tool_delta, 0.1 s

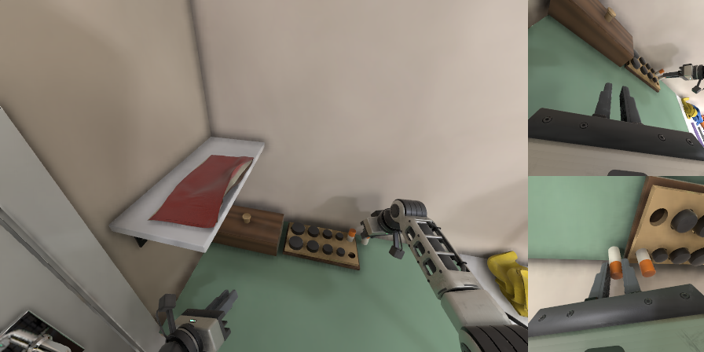R 354 551 453, -4 91 41, -99 1 -10, 20. L -86 523 242, 45 37 81, 84 -49 -24, 15. Base. Head 0 34. Camera 615, 0 56 83, 100 0 0

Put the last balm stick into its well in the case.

R499504483500500500496 L500500500500500500500 E501500
